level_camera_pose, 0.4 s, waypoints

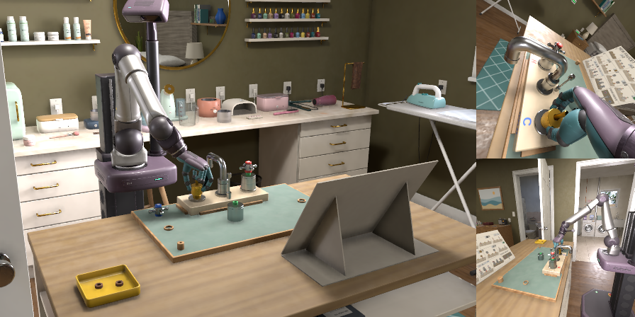R -135 582 1636, -1 100 0, 100 1 3, 30, tips 13 22 124, 24 67 125, 6 67 125, -10 41 57, -22 41 52. Base. Camera 674, 0 28 96, 100 -1 0
R466646659499600500600501503030t500500500i500500500m500500500r500500500l500500500 B500500500

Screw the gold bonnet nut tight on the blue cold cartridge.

R466646659499600500577501437015t505522495i498489497m500490496l500501499
